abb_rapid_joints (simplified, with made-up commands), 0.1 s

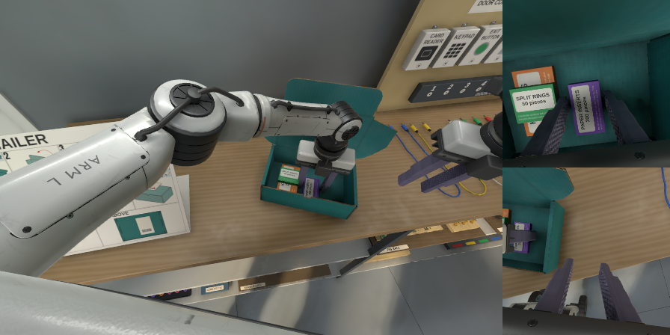R joints 84 67 -83 111 86 -80 50, 466 -295 162, 19 12 -98, -9 -99 -14, 40. L joints 83 -18 -115 42 99 -68 55, 520 -102 17, 7 0 -100, -8 -100 -1, 55. Torso joints 391. Base. Head 10 52. Camera 144 13 553, 61 11 -79, 17 -98 0
T_ROB_R: MoveAbsJ [84.0,67.2,-83.1,111.5,85.7,-79.6,50.1], v10, fine, tool0;
T_ROB_R: g_MoveTo 39.8;
T_ROB_L: MoveAbsJ [83.1,-17.7,-114.9,41.6,99.2,-68.0,55.5], v10, fine, tool0;
T_ROB_L: g_MoveTo 55.2;
Set_torso [391.4];
Set_base [0.0,0.0,0.0];
Set_head [10.0,52.0];

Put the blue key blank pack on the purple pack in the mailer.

T_ROB_L: MoveAbsJ [84.6,-17.0,-114.1,43.3,99.4,-68.8,56.2], v80, fine, tool0;
Set_base [-0.2,0.1,0.0];
Set_head [9.8,51.9];
